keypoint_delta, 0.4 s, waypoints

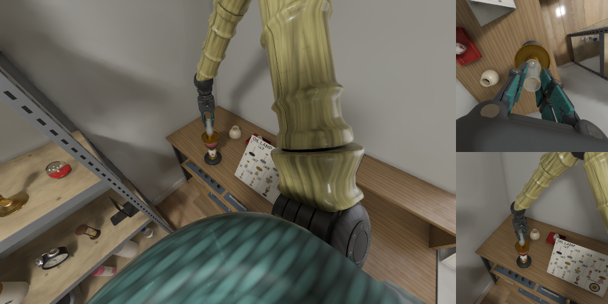R -110 544 685, 0 100 0, -99 0 -17, 26. Base. Head -39 50. Camera 877, 0 76 65, 100 0 0

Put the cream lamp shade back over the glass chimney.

R499500500526499504477500495 B500500500 E500500
